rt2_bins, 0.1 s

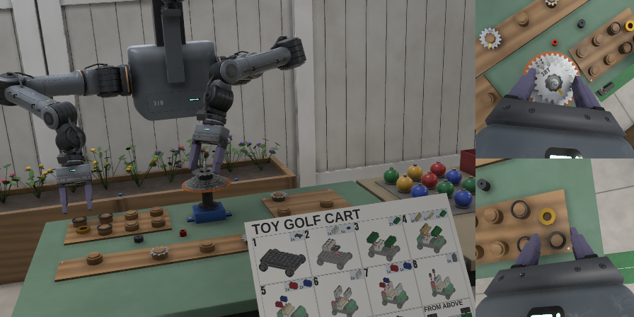R 522 -360 56, 48 0 -88, 0 -100 0, 59. L 591 12 152, 34 -34 -88, -71 -71 0, 73. Base. Camera 1991 -169 581, -94 19 -28, 21 97 -6

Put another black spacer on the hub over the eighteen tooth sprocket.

0 128 128 124 128 128 128 95 128 128 128 128 128 128 85 128 128 128
